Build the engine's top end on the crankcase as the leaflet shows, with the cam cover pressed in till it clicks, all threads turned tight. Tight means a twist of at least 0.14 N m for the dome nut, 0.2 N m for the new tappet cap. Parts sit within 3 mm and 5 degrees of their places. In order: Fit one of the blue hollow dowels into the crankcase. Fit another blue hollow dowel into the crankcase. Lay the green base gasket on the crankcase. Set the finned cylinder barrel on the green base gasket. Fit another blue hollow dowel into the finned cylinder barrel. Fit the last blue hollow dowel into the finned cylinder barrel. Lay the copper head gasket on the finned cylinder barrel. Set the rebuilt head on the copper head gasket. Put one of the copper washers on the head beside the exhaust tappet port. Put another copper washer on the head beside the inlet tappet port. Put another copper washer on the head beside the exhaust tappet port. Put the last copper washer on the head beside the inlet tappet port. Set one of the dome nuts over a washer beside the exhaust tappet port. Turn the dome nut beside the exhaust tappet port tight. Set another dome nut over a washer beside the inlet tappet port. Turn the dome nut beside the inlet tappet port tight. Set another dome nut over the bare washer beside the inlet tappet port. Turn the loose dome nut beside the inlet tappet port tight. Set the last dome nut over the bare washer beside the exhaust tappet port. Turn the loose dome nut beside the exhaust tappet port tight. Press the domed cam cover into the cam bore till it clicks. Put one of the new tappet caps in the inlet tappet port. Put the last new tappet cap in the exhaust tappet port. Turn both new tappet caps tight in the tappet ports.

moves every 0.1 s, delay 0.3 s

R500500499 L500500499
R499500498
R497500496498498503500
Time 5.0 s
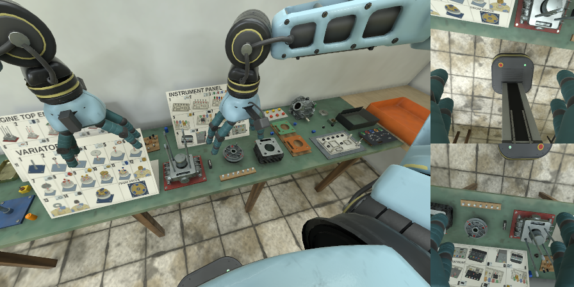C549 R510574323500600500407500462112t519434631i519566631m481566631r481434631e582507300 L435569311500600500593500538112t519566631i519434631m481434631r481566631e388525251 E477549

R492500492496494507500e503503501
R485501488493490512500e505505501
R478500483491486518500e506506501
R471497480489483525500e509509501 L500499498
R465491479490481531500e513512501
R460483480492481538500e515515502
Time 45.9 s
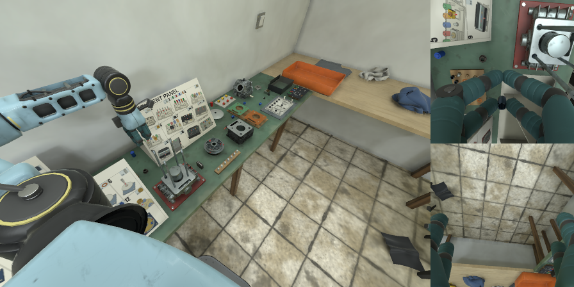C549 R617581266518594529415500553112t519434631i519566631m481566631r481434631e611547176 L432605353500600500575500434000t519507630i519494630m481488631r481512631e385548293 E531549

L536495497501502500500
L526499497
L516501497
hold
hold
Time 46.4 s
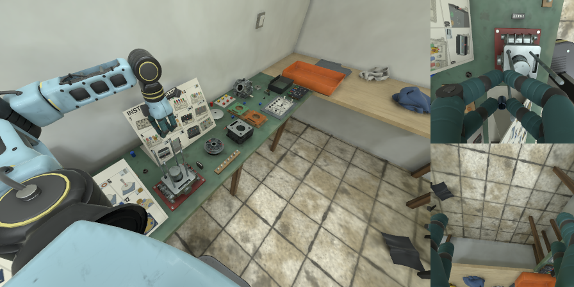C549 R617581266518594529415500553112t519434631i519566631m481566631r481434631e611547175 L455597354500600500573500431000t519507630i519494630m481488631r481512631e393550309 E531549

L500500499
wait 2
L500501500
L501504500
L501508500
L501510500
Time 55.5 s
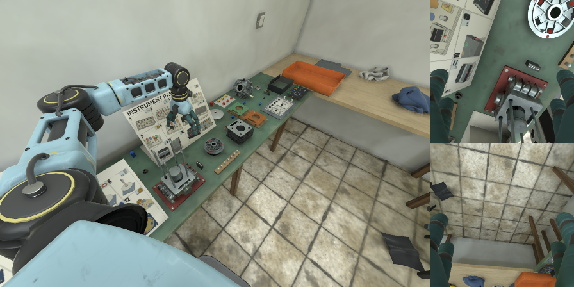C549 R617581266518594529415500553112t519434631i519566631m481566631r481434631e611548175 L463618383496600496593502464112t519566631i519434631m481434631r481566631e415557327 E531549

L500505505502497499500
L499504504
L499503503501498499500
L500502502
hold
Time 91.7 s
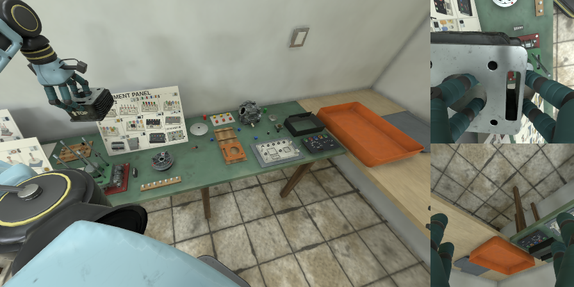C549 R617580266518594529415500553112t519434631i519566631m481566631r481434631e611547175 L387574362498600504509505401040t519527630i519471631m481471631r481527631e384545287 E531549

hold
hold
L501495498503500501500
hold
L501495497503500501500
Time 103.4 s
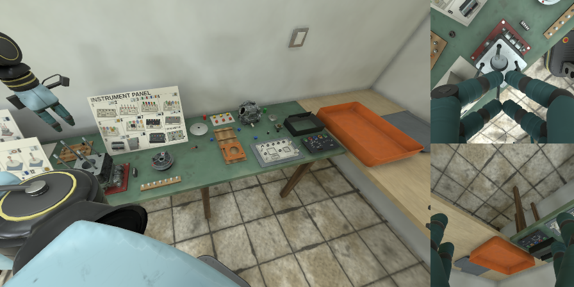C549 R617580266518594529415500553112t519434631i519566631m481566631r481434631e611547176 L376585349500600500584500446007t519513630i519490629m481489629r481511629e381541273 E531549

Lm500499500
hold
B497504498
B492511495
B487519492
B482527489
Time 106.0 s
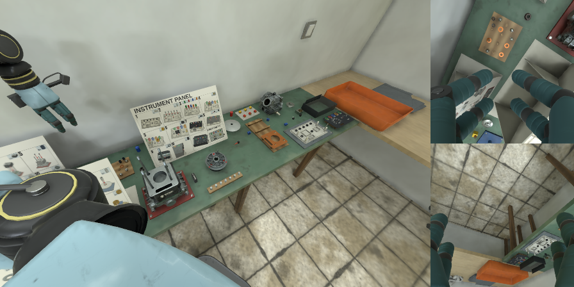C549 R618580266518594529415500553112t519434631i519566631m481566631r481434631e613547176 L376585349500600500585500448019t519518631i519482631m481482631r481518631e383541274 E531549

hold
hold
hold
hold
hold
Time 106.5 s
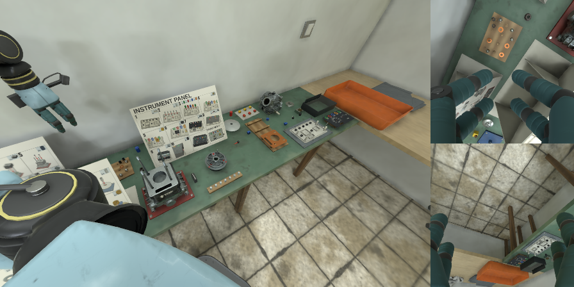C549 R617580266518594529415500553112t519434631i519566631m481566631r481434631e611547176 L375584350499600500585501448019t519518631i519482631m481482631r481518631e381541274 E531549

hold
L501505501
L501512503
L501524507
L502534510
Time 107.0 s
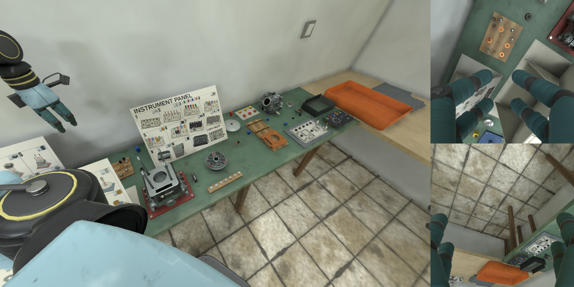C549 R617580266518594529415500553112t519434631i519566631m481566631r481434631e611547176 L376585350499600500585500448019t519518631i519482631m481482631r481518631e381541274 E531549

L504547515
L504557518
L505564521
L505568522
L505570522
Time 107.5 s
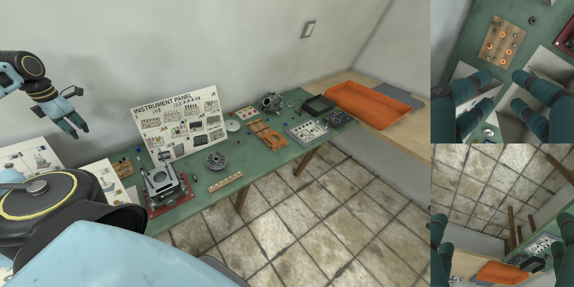C549 R617580266518594529415500553112t519434631i519566631m481566631r481434631e611547176 L377599354500600500585500448019t519518631i519482631m481482631r481518631e381542277 E531549

L505571522
L505569521
L505565520
L504556517
L503546515
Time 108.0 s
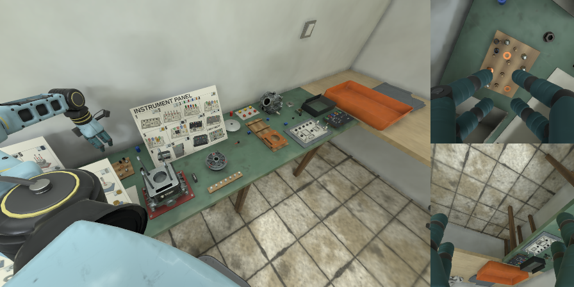C549 R617580266518594529415500553112t519434631i519566631m481566631r481434631e611547176 L379630365500600499585499448019t519518631i519482631m481482631r481518631e385548292 E531549

L502533511
L501523507
L500512503
hold
hold
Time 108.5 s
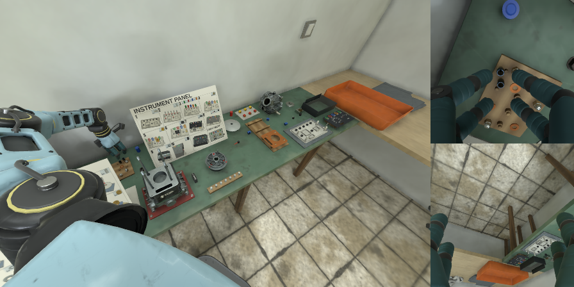C549 R617580266518594529415500553112t519434631i519566631m481566631r481434631e611547175 L380652372500600499585500448019t519518631i519482631m481482631r481518631e393556308 E531549

hold
L500502498
L500507498500499499500
L500513497
L499516497
L500516498
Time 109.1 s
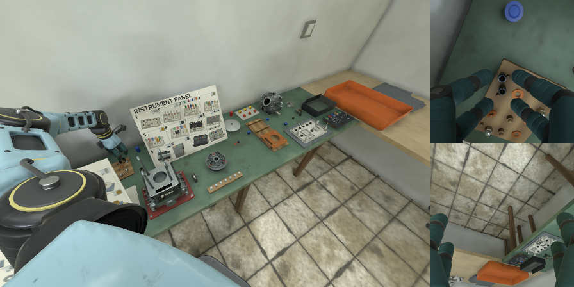C549 R617580266518594529415500553112t519434631i519566631m481566631r481434631e611547176 L380655372500600500585500448019t519518631i519482631m481482631r481518631e395557310 E531549

L499514499
L500510499
L500506499
hold
hold
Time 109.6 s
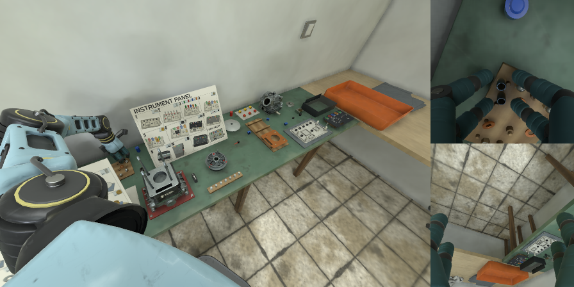C549 R617580266518594529415500553112t519434631i519566631m481566631r481434631e611547175 L380661372501600500586499449019t519518631i519482631m481482631r481518631e398561313 E531549

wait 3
Lt500495500i500505500m500505500r500495500
hold
Li500505500m500505500
Lt500495500i500505500m500506500r500495500
Lt500495500i500505500m500505500r500495500
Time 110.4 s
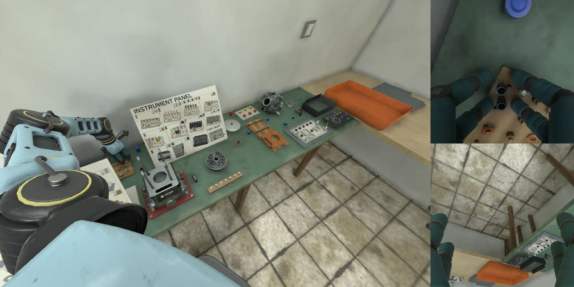C549 R617580266518594529415500553112t519434631i519566631m481566631r481434631e611547176 L380663372500600500586500448018t519517631i519483631m481483631r481517631e399562313 E531549

Li500505500m500503500r500498500
Lt500495500i500505500m500500499r500500499
Lt500495500i500505500r500500499
L500498499t500499499i500502499m500505498r500495498
L500496499t500497498i500506497m500511497r500490497
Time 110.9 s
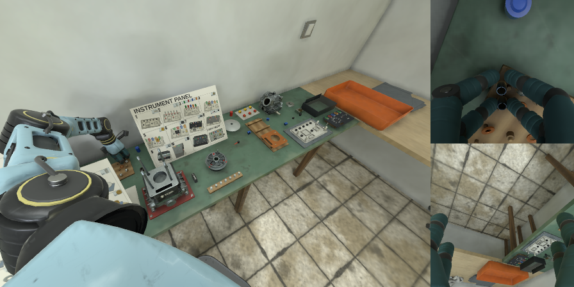C549 R617580266518594529415500553112t519434631i519566631m481566631r481434631e611547176 L380663372500600500586500449003t519509631i519490631m481488632r481512632e399562313 E531549

L501489498501499500500t500499498i500504497m500508498r500493498
L502479497501498500500t500497498i500507496m500511496r500490496
L507467493500495500500t500499500i500503499m500507498r500494498
L512455488500490500500t500499500
L520446482500485499500i500502499e473477460
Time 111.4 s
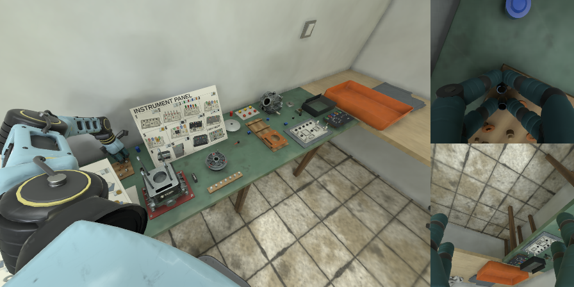C549 R617580266518594529415500553112t519434631i519566631m481566631r481434631e611547175 L380661371500600500586500449000t519507630i519494630m481489632r481512631e396559311 E531549

L526440476500481499500m500507497e473481453
L534440472500478499500r500493498
L540442470499477499500
L545446470499477499500
L549448470498478499500
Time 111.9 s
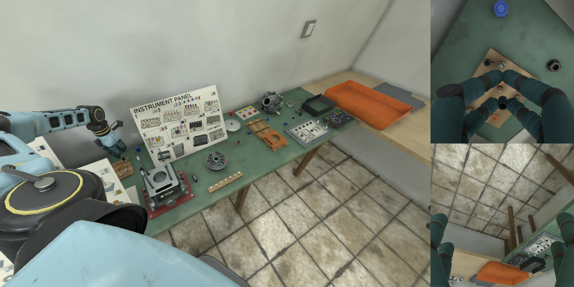C549 R617580266518594529415500553112t519434631i519566631m481566631r481434631e611546176 L388639365500600501594500467000t519507631i519493630m481489632r481512631e385549293 E531549

L551450470498479499500
L551451470498479499500e497496484
L549453470498480500500e498498489
L547457470498481500500e499501495
L543464470498483499500
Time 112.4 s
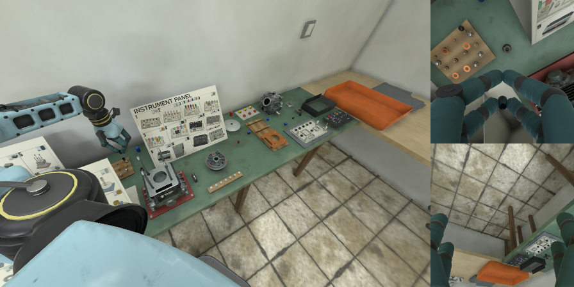C549 R617580266518594529415500553112t519434631i519566631m481566631r481434631e611546176 L406618354500600502600500497000t519507631i519493630m481489632r481512632e382545282 E531549

L538474471499485499500
L530483475499488499500
L521491481499492499500
L512496487498495499500
hold
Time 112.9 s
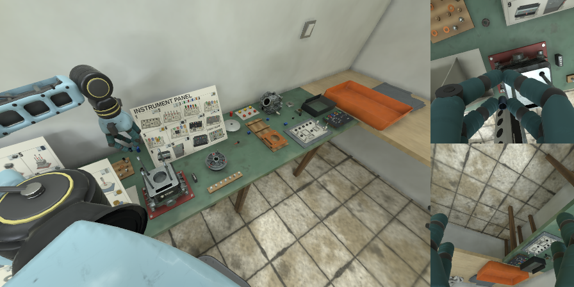C549 R617580266518594529415500553112t519434631i519566631m481566631r481434631e611547176 L427599340499600502596500527000t519507631i519493630m481489632r481512632e381545278 E531549

L502500497
hold
hold
hold
L499501499
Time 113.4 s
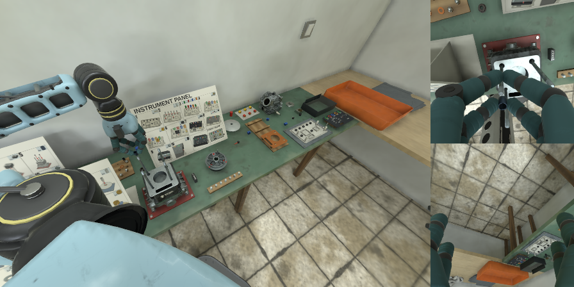C549 R617580266518594529415500553112t519434631i519566631m481566631r481434631e611547176 L432598336500600501594500533000t519507631i519493630m481489632r481512632e381544278 E531549

L498504499
L498508500
L498511500
L498513499
L499513499
L499514498
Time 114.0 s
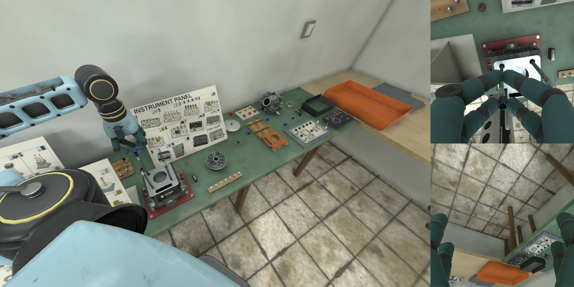C549 R617580266518594529415500553112t519434631i519566631m481566631r481434631e611547176 L432599336500600500594500533000t519507631i519493630m481489632r481512632e381544278 E531549

L500515499
L499514500497500499500
L499514500492500497500
L499513501487501495500
L499512501485501495500
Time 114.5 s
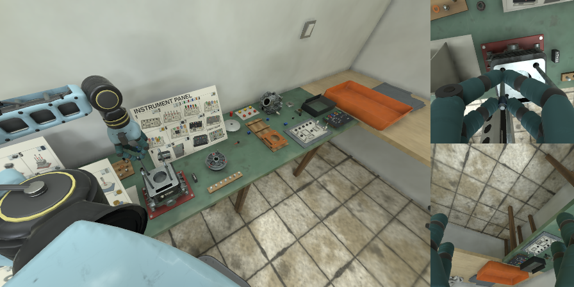C549 R617580266518594529415500553112t519434631i519566631m481566631r481434631e611547176 L431606336500600500594500533000t519507631i519493630m481489632r481512632e381544278 E531549

L499513501485501495500
L499517501486500495500
L499525500490500496500
L499531500494500498500e503507513
L499534499
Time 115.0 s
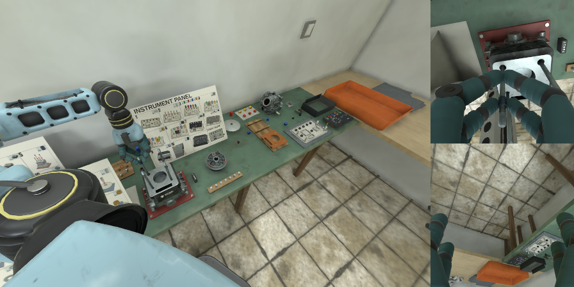C549 R617580266518594529415500553112t519434631i519566631m481566631r481434631e611547176 L431612336506598482595500532000t519507631i519493630m481489632r481512632e383545285 E531549

L500532499
L500526499
L500520499
L500513499
L499508499
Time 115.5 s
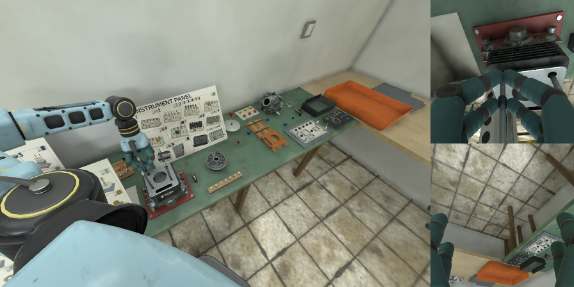C549 R617580266518594529415500553112t519434631i519566631m481566631r481434631e611547176 L431626336509595472595500532000t519507631i519493630m481489632r481512632e385548293 E531549

hold
hold
hold
hold
Lt500500499i500501500m500506498r500495498
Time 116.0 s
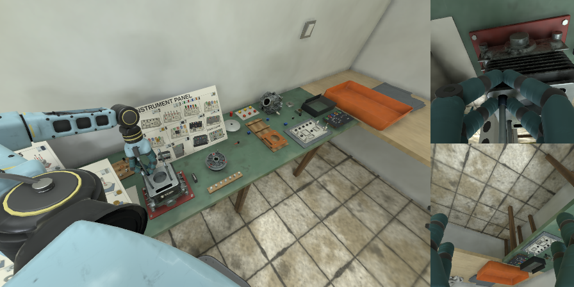C549 R617580266518594529415500553112t519434631i519566631m481566631r481434631e611547176 L431631336509596472595500532000t519507631i519493630m481489632r481512632e385548294 E531549

Lt500504500i500496500m500501499r500499499
Lt500509501i500491501m500495500r500504500
Lt500510501i500489501m500493500r500506500
Lm500493500r500506500
Lm500494499r500506499
L500500499m500495500r500505500
Lm500498500
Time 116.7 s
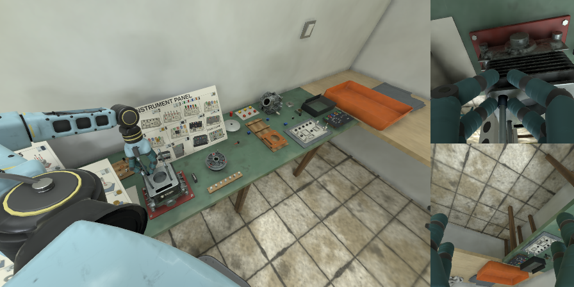C549 R617580266518594529415500553112t519434631i519566631m481566631r481434631e611547176 L431631336509596472595500532011t519514631i519487631m481486631r481514631e385548294 E531549

L500498499m500501500r500501500
L500495499r500499500
L500486499
L500475499
L500461499
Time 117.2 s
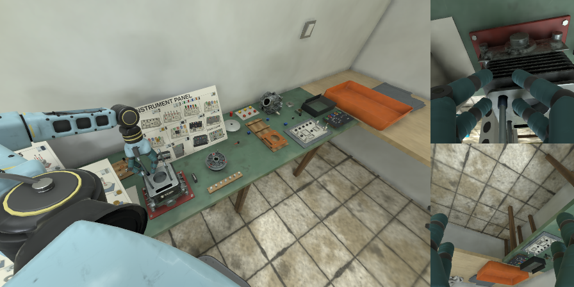C549 R617580266518594529415500553112t519434631i519566631m481566631r481434631e611547176 L431631336509596472595500532019t519518631i519482631m481481631r481520631e385548294 E531549

L500449499
L500443499e496499488
L500441498e497501491
L500448499
L500460499
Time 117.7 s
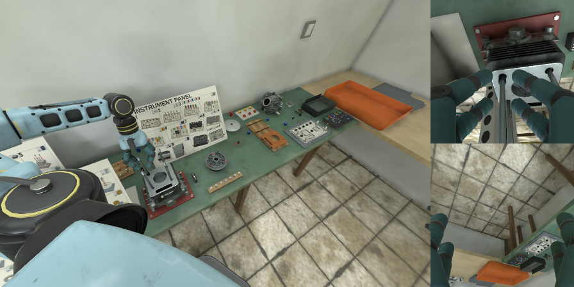C549 R617580266518594529415500553112t519434631i519566631m481566631r481434631e611547176 L431616336509596473595500532020t519518631i519482631m481482631r481518631e384546289 E531549

L500475499
L500488499
hold
hold
hold
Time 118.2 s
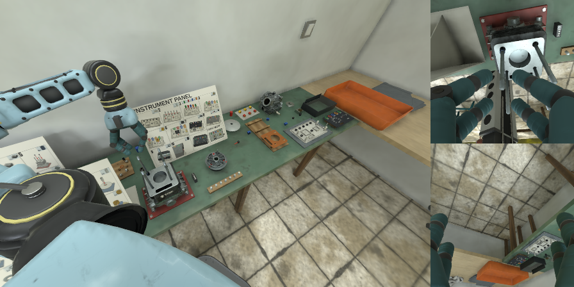C549 R617580266518594529415500553112t519434631i519566631m481566631r481434631e611547176 L431598336509596473595500532020t519518631i519482631m481482631r481518631e383546288 E531549

L497499501501503499500
L494499503501507498500
L489501508502513496500
L485504511504519495500
L480508515505527493500
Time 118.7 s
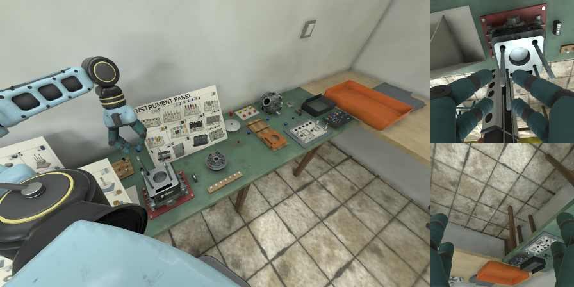C549 R617580266518594529415500553112t519434631i519566631m481566631r481434631e611547176 L431597336509596473595500530020t519518631i519482631m481482631r481518631e383546288 E531549

L476512517507533492500
L474518517507537492500
L474523516508539492500e500504501
L475526515508540493500e500505501
L475528514508540493500
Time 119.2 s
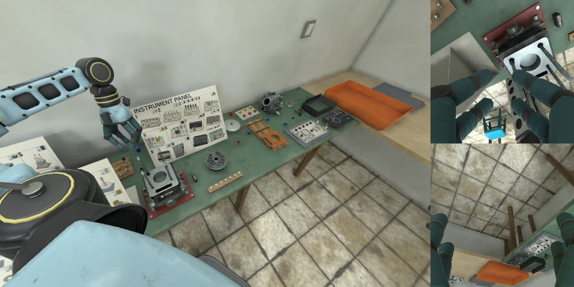C549 R617580266518594529415500553112t519434631i519566631m481566631r481434631e611547176 L423600343509596475599489493020t519518631i519482631m481482631r481518631e383546288 E531549

L475529513508540494500
L475530513508541494500
L476529513508541495500
L476529513508541495500
L476528513507541496500
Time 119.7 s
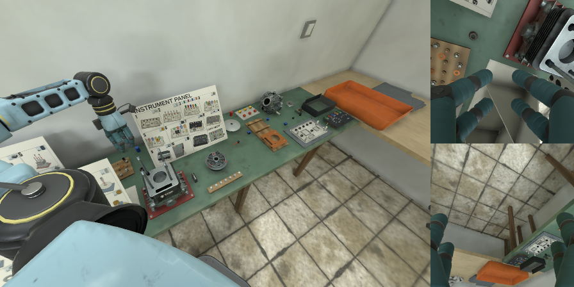C549 R617580266518594529415500553112t519434631i519566631m481566631r481434631e611547176 L412612350507598481575482436020t519518631i519482631m481482631r481518631e384548289 E531549

L475528513507541496500
L475528514507541497500
L475528514507541497500
L476528513507542498500
L477529513506542498500
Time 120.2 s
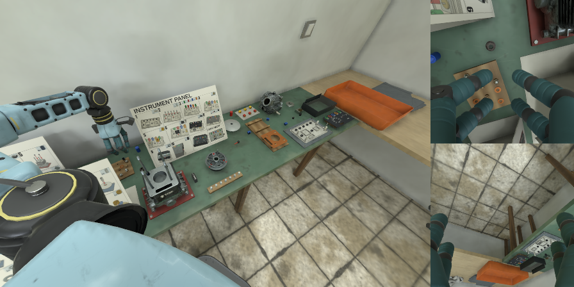C549 R617580266518594529415500553112t519434631i519566631m481566631r481434631e611547176 L401625357504599487520486403020t519518631i519482631m481482631r481518631e384548292 E531549

L478531512506542499500
L480532512506541499500
L481533511506540499500
L483533509505539500500
L486529508504534501500
